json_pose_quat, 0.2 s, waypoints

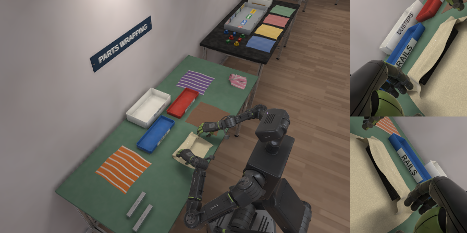R 456 -137 48, 36 2 -93, 80 51 32, 42, tips 15 18 124, 21 75 125, 4 75 125, -13 76 122, -28 77 109. L 468 100 50, 35 -2 -94, -80 51 -31, 42, tips 15 -19 125, 21 -75 125, 5 -75 125, -13 -75 122, -27 -78 109. Base. Camera 30 890 1407, 37 -58 -73, -85 -53 -1
{"right": {"position": [0.456, -0.137, 0.048], "rotation": [0.152, 0.486, 0.855, 0.099], "gripper": 0.042, "thumb": [0.015, 0.018, 0.124], "index": [0.021, 0.075, 0.125], "middle": [0.004, 0.075, 0.125], "ring": [-0.013, 0.076, 0.122], "little": [-0.028, 0.077, 0.109]}, "left": {"position": [0.468, 0.100, 0.050], "rotation": [0.151, -0.484, 0.857, -0.097], "gripper": 0.042, "thumb": [0.015, -0.019, 0.125], "index": [0.021, -0.075, 0.125], "middle": [0.005, -0.075, 0.125], "ring": [-0.013, -0.075, 0.122], "little": [-0.027, -0.078, 0.109]}, "base": [0.000, 0.000, 0.000]}

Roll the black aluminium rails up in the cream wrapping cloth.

{"right": {"position": [0.448, -0.134, 0.050], "rotation": [0.129, 0.424, 0.893, 0.076], "thumb": [0.015, 0.019, 0.124], "index": [0.021, 0.076, 0.126], "middle": [0.004, 0.076, 0.125], "little": [-0.028, 0.078, 0.109]}, "left": {"position": [0.458, 0.098, 0.050], "rotation": [0.128, -0.426, 0.893, -0.072], "index": [0.021, -0.076, 0.126], "little": [-0.028, -0.078, 0.109]}}
